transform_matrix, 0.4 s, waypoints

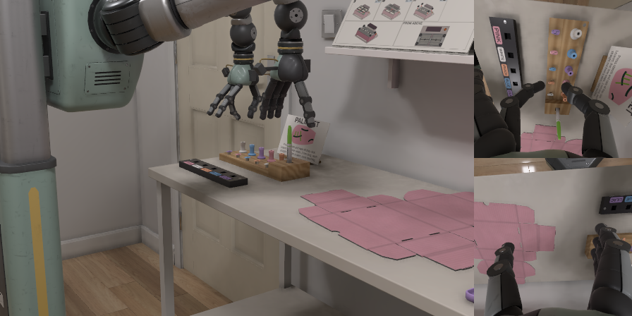R 464 -225 209, 0 0 -100, -1 100 0, 126, tips 0 -75 145, 23 74 147, 0 74 147, -23 74 147. L 576 125 159, 1 0 -100, 100 -1 1, 26, tips 0 23 145, 23 -102 129, 0 -21 147, -23 -102 129. Base. Camera -445 -1340 448, 55 80 -23, 83 -56 -1
right matrix: -1.000 -0.005 0.001 0.464 -0.005 1.000 0.001 -0.225 -0.001 0.001 -1.000 0.209; gripper: 0.126; thumb: 0.000 -0.075 0.145; index: 0.023 0.074 0.147; middle: 0.000 0.074 0.147; ring: -0.023 0.074 0.147
left matrix: 0.009 1.000 0.006 0.576 1.000 -0.009 0.003 0.125 0.003 0.006 -1.000 0.159; gripper: 0.026; thumb: 0.000 0.023 0.145; index: 0.023 -0.102 0.129; middle: 0.000 -0.021 0.147; ring: -0.023 -0.102 0.129
base: 0.000 0.000 0.000

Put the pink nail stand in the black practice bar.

right matrix: -1.000 -0.005 0.000 0.463 -0.005 1.000 0.001 -0.225 0.000 0.001 -1.000 0.208
left matrix: 0.019 1.000 -0.003 0.627 1.000 -0.019 -0.003 0.058 -0.003 -0.003 -1.000 0.074; gripper: 0.027; thumb: 0.000 0.023 0.146
